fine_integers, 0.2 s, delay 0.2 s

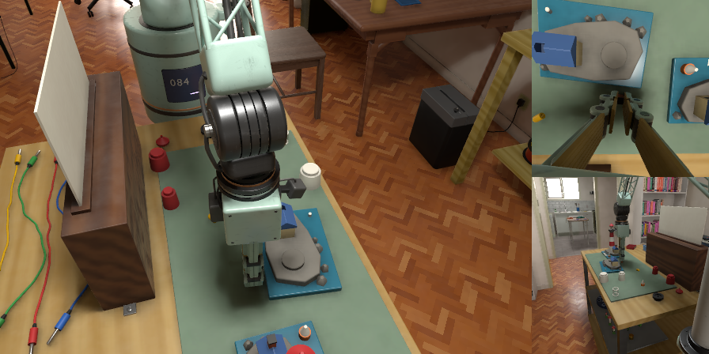R 875 29 51, 0 0 -100, 99 -15 0, 11. Camera 1282 -59 696, -69 20 -69, 27 96 0
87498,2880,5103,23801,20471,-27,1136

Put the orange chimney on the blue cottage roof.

85927,4261,10929,23705,20569,-12,891
